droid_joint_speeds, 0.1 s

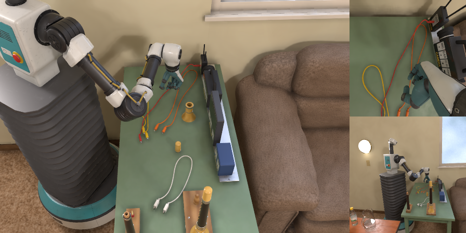R joints -4 45 114 47 -99 30, 318 -384 857, -55 16 -82, 81 -16 -57, 8, tips 17 30 106, 18 64 108, 6 43 74, -10 40 66, -21 39 60. Torso joints 380. Base. Camera -580 -967 1922, 56 33 -76, 52 -86 1

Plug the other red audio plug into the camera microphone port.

[-0.23, 0.20, 0.15, 0.34, 0.07, -0.99, 0.91, 0.000, 0.000, 0.000, 0.000, 0.000, 0.000, 0.000, 0.000, 0.000, 0.000, 0.000, 0.000, 0.000, 0.000, 0.000, 0.000, 0.000, 0.000, 0.00]
